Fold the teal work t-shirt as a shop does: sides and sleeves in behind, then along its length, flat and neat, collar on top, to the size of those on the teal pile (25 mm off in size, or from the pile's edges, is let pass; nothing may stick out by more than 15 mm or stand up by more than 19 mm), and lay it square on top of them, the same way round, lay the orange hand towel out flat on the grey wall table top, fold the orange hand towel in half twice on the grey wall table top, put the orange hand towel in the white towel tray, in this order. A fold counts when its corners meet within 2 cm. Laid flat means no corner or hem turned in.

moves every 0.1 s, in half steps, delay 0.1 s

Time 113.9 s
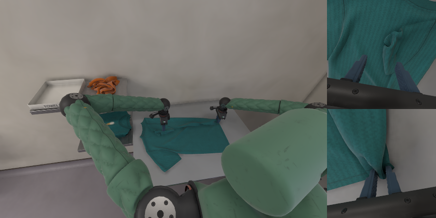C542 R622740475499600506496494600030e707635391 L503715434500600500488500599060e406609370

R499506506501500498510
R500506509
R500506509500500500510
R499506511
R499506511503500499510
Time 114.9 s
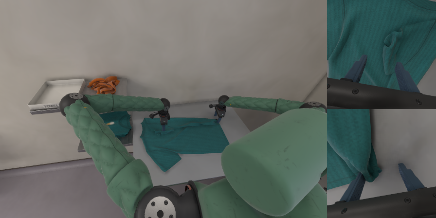C542 R621740481499600505496495600081e703636393 L503714434500600500488500599060e406609370

R500506509503500499510
R500504509
R501506507
R501506507
hold
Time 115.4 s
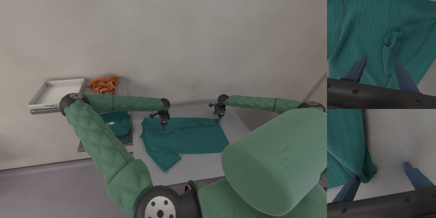C542 R622740484499600504496496600091e702636394 L503714434500600500488500599060e406609370

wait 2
R499500497
R498494499
R496486498
R496480500
R493482510e475496519
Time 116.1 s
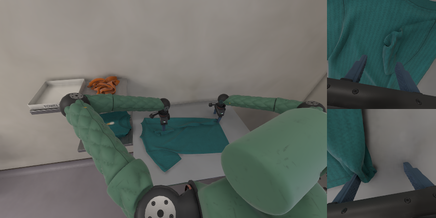C542 R621738484500600505496495600091e702635394 L503715434500600500488500599060e406609369

R490488522
R488494530
R493500534
R495504533
R495504533
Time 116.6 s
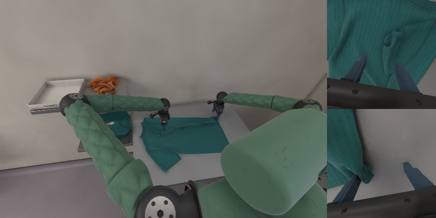C542 R619737491500600506496494600091e697635398 L503714434500600500488500599060e405609369

R496502531
R495500533
R495498533
R496498536
R497498534
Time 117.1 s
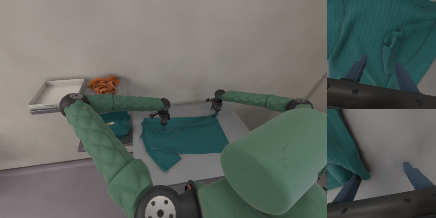C542 R619738501500600506496494600091e690638402 L503714434500600500488500599060e405609369

R498496532
R497486525
R491474518
R491464509
R489462504
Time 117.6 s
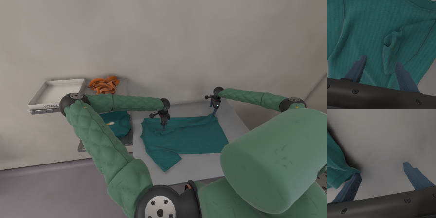C542 R617736508500600506496494600091e686637405 L503714434500600500488500599060e405609369

R488462497498500499500
R484464492
R479468488498500499500
R479472483498500499500
R478472481497500501500e479496512
